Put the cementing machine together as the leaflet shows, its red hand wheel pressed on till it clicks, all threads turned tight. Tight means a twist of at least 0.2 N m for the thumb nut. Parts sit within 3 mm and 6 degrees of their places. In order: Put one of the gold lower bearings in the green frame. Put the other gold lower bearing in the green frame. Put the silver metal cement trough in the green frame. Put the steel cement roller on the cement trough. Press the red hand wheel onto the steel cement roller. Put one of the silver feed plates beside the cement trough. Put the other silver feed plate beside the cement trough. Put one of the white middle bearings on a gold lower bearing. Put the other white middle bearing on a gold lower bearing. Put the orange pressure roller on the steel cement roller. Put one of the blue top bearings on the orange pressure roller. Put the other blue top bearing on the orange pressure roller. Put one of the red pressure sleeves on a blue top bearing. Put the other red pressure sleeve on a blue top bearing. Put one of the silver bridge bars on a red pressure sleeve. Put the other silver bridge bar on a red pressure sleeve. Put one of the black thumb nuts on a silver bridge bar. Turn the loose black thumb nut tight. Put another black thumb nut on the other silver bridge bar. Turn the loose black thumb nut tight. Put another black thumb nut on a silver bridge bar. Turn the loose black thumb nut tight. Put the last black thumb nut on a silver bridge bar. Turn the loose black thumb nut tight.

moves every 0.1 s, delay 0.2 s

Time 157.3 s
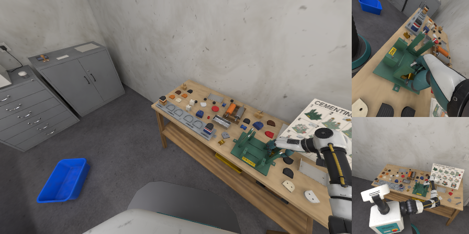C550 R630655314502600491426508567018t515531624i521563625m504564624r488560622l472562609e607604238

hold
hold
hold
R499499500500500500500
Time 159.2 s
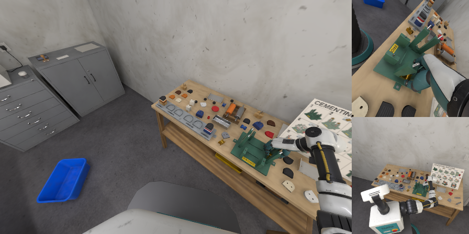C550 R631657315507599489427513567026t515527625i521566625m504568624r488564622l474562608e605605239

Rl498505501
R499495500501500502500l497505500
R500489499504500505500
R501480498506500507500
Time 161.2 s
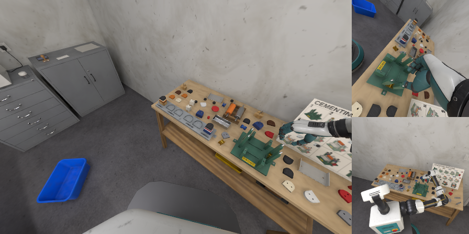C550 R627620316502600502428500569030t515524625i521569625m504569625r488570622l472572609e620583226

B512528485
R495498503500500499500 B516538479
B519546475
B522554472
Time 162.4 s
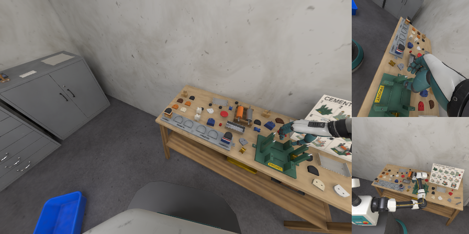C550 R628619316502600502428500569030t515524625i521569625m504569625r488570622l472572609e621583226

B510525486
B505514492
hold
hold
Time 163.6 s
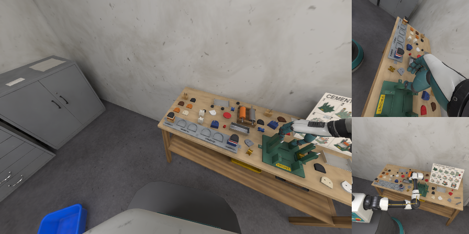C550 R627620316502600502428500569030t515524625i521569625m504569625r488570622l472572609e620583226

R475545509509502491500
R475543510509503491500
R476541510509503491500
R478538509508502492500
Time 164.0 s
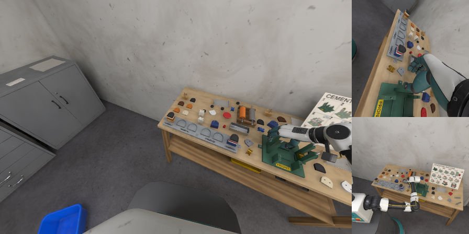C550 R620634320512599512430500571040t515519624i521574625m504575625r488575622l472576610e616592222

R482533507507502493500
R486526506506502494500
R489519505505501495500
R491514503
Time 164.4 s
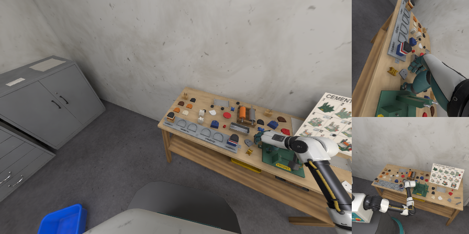C550 R614648323522595520432500574040t515519624i521574625m504575625r488575622l472576610e606606220

R495507502501500498500
R498503501
hold
hold
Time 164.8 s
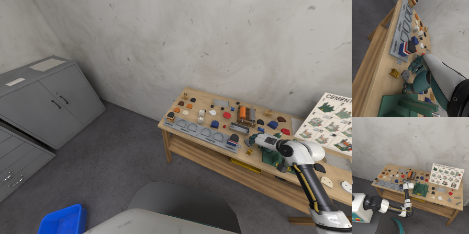C550 R612652324525594523432500574040t515519624i521574625m504575625r488575622l472576610e601611220

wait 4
R499498501
hold
hold
hold
R494514500501498500500
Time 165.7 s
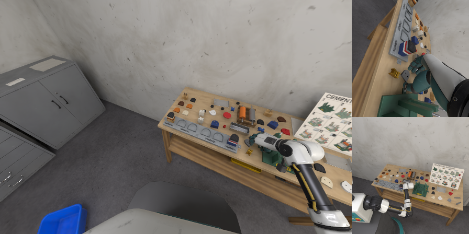C550 R612652325525594523432500574040t515519624i521574625m504575625r488575622l472576610e601611220

R490528500501497500500
R490534500500497500500
R495527500
R498521500
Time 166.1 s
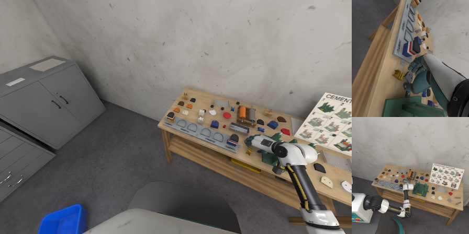C550 R610660325524594524430500572040t515519624i521574625m504575625r488575622l472576610e596616221

R499516500
R499508500
R499502500
hold
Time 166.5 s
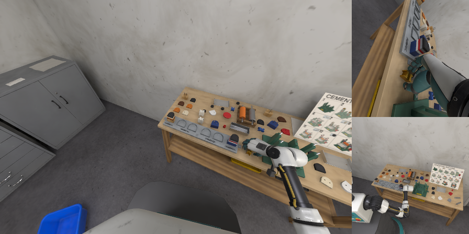C550 R609667325524594524430500571040t515519624i521574625m504575625r488575622l472576610e592619222

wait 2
R499499499t500514500i500489500m500488500r500488500l500490500
Rl500489500
Rt500513500i500489500m500488500r500488500l500489499
Rt501502499i500499500m500500499r500496500
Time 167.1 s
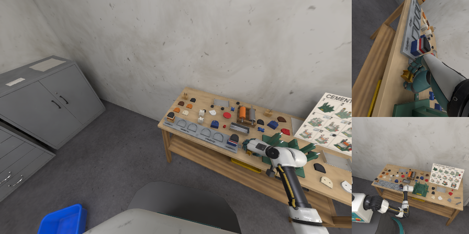C550 R609668325524594524430500571023t515528625i521566625m504566625r488566622l472569610e592619222

Rt501509497i500498499m500500499
R500499499t502517494i500493498m500497498
Rt502521492i499490496m500495498
Rm500494498
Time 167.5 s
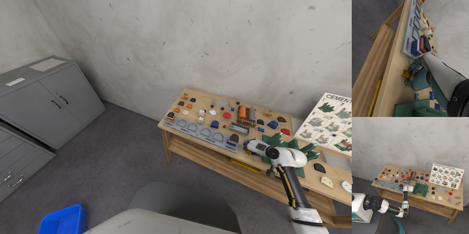C550 R609668325524594524430500571019t515532624i521565625m504566625r488562622l472564609e592619222

Rt501518494i499487496m500492498r500498500l500498500
hold
hold
hold
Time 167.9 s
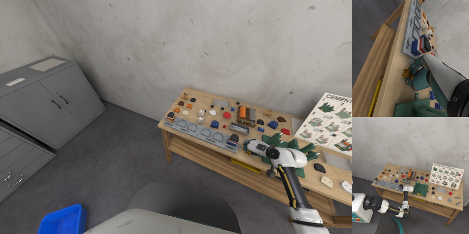C550 R610668324524594524430500571017t515533623i520565625m504565625r488561622l472562609e592619222

R499488500
R499476500
R501462501
R504453501500499500500
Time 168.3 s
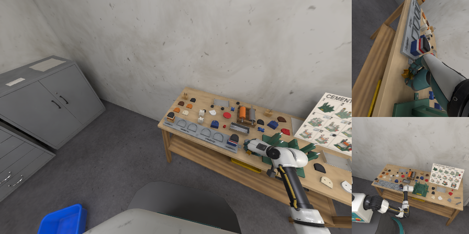C550 R610664324524594524430500572017t515533624i520565625m504565625r488560622l472562609e594618221

R511446502501496500500
R517442503500493500500
R522442504500492500500
R525442505500491500500
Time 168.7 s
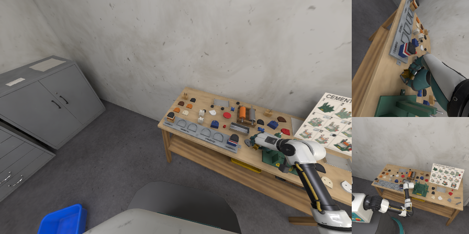C550 R613646325523594526427500568017t515533624i520565625m504565625r488560622l472562609e606606221

R529446505500490500500
R534452506500489500500
R542470507500486499500
R546488508500484499500t500518494m501493497
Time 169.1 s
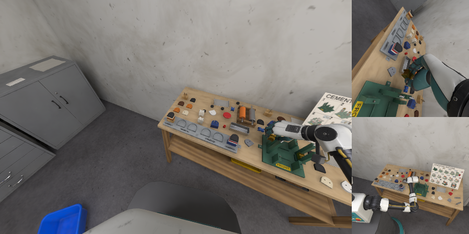C550 R625625327520594528419500558017t515533624i520565625m504565625r488560622l472562609e617591226

R535509507499487500500
R519522505499493500500
R506526501
R500520499
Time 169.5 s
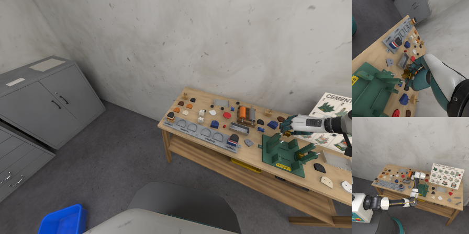C550 R638626330515594531410500544017t514532624i521564625m505565625r488560622l472562609e613593240

R499511498
hold
hold
hold
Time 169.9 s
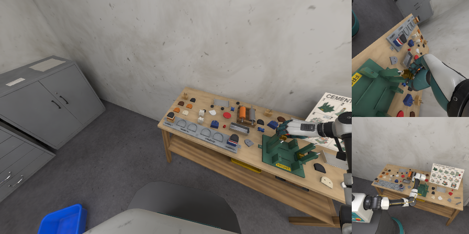C550 R639632330515594531410500544017t514532624i521564625m505565625r488560622l472562609e612595241

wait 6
R498498498
hold
hold
hold
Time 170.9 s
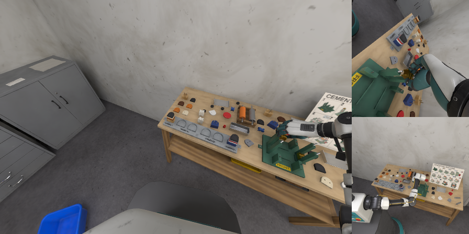C550 R639632330516594531410501544017t514532624i521564625m505565625r488560622l472562609e612595241

R499498499500499501500
R500500499500499503500
R501501499501498504500
R500502499500499503500
R499502499
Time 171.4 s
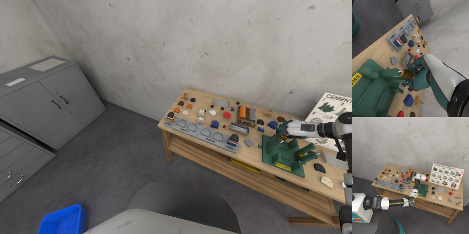C550 R639633330513594531410498543017t514532624i521564625m505565625r488560622l472562609e612595242

R498503500500500501500
R499503499
R499503499
R499503499
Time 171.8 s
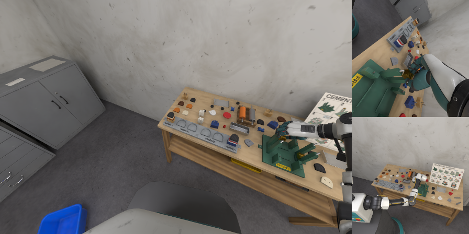C550 R639635330510594531409496542017t514532624i521564625m505565625r488560622l472562609e611595243

R498503499
R498503499
hold
hold
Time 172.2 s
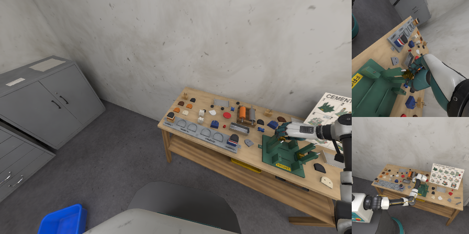C550 R639637330510594531409496542017t514532624i520564625m505565625r488560622l472562609e611596243

hold
R499505499
R499514499
R498526499
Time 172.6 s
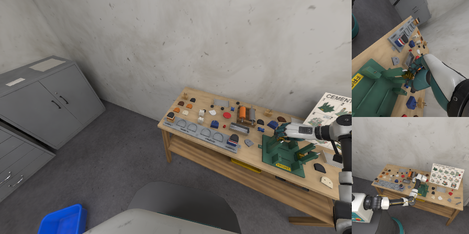C550 R639637330510594531410496542017t514532624i520564625m505565625r488560622l472562609e611596243

R498531499500500499500t503518494i500488496m500492497
R498532499498501496500r500496498
R497527499497503492500
R497519499496503491500
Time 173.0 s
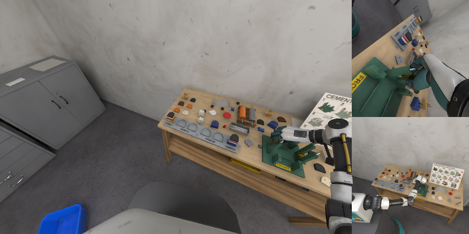C550 R639648330511594531410496542017t514532624i521564625m505565625r488561622l472562609e607600246

R497512499496503492500
R498506499497502495500
hold
Ri500490497m500494498r500499500
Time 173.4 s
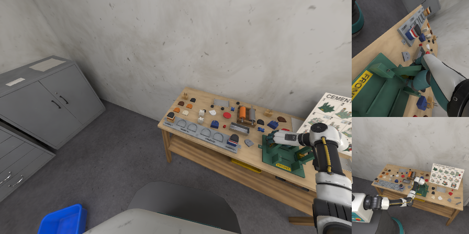C550 R639655330522594526411508545017t514531624i521563625m504564625r487560621l472562609e604605246

hold
hold
R499498499500500500500
hold
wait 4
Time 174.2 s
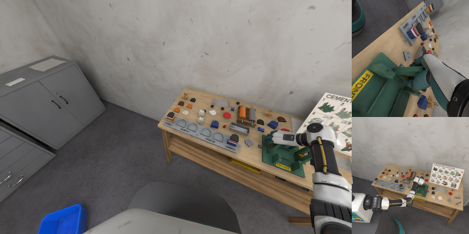C550 R639656330523594526411509546018t514531624i522564625m504564625r487560621l472562609e604605245

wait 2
Rt501514496i500493498m500496499
Rt500504499i500498500m500499500r500499500
Rt500499500i500501500m500501500r500501500l500501500
Rt500497500i500503500m500503500r500504500l500504500
Rt500496500i500504500m500504500r500505500l500505500
hold
Rt500496500i500501500r500506500l500506500
Rt501497500i500501500r500505500
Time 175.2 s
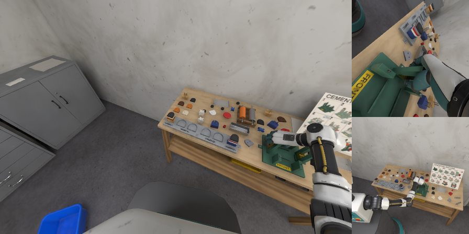C550 R639656330523594525412509546026t514527624i522568625m504568625r487564621l472566609e604605245

R499496500501500501500l500504500
R500490499502499504500
R501482498504497508500
R501473498504496509500m500501500
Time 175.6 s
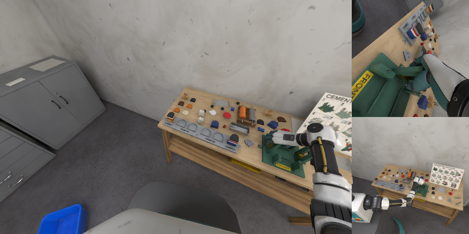C550 R639655330521594526411507546029t515524624i522569625m504569625r487569621l472571609e605604245

R500464498504497507500
R499455499502499504500
R499448498
R499444499
